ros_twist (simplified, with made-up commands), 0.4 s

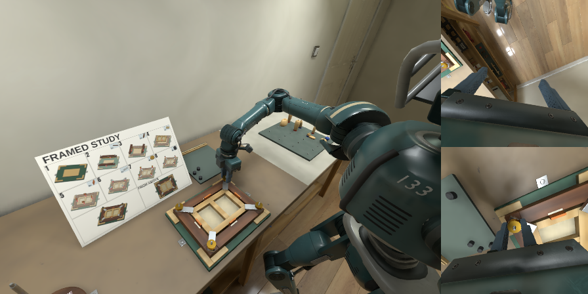R 407 -301 863, 0 0 -100, -50 87 0, 26. L 348 290 1056, 0 0 -100, 0 100 0, 110. Base. Camera 482 296 1432, -6 -82 -57, -100 3 6

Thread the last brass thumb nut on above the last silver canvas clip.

right_twist: {linear: {x: 0.000, y: 0.000, z: 0.000}, angular: {x: 0.00, y: 0.00, z: -1.34}}
right_gripper: {position: 0.015}
left_twist: {linear: {x: 0.000, y: 0.000, z: 0.000}, angular: {x: 0.00, y: 0.00, z: 0.00}}
left_gripper: {position: 0.110}
cmd_vel: {linear: {x: 0.000, y: 0.000}, angular: {z: 0.000}}
